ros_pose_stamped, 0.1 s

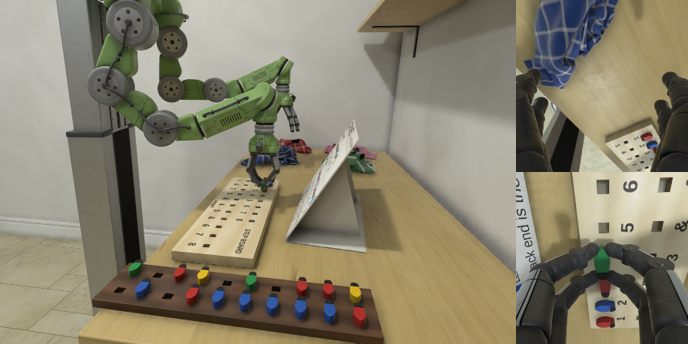R 431 -156 81, 0 -1 -100, -99 17 0, 5, tips 19 -10 146, 18 11 146, -18 11 146, -18 -10 146. L 520 312 188, 0 0 -100, 73 -68 0, 126, tips 18 74 147, 18 -74 147, -18 -74 147, -18 74 147. Base. Camera 406 -1120 379, 1 96 -27, 100 0 1
right_pose: {position: {x: 0.4313, y: -0.1563, z: 0.0811}, orientation: {x: 0.645, y: -0.764, z: 0.004, w: 0.005}}
right_gripper: {position: 0.0046}
right_thumb: {thumb_x: 0.0187, thumb_y: -0.0100, thumb_z: 0.1458}
right_index: {index_x: 0.0184, index_y: 0.0106, index_z: 0.1457}
right_middle: {middle_x: -0.0184, middle_y: 0.0110, middle_z: 0.1459}
right_ring: {ring_x: -0.0184, ring_y: -0.0104, ring_z: 0.1460}
left_pose: {position: {x: 0.5198, y: 0.3122, z: 0.1884}, orientation: {x: 0.917, y: 0.398, z: 0.001, w: 0.002}}
left_gripper: {position: 0.1261}
left_thumb: {thumb_x: 0.0184, thumb_y: 0.0740, thumb_z: 0.1466}
left_index: {index_x: 0.0184, index_y: -0.0741, index_z: 0.1465}
left_middle: {middle_x: -0.0184, middle_y: -0.0741, middle_z: 0.1465}
left_ring: {ring_x: -0.0184, ring_y: 0.0741, ring_z: 0.1465}
base: {forward: 0.0000, left: 0.0000, turn_left: 0.000}

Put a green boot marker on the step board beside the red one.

right_pose: {position: {x: 0.4304, y: -0.1361, z: 0.0625}, orientation: {x: 0.645, y: -0.764, z: 0.001, w: 0.002}}
right_gripper: {position: 0.0000}
right_thumb: {thumb_x: 0.0185, thumb_y: -0.0010, thumb_z: 0.1420}
right_index: {index_x: 0.0184, index_y: -0.0027, index_z: 0.1398}
right_middle: {middle_x: -0.0184, middle_y: -0.0046, middle_z: 0.1394}
right_ring: {ring_x: -0.0184, ring_y: 0.0042, ring_z: 0.1394}
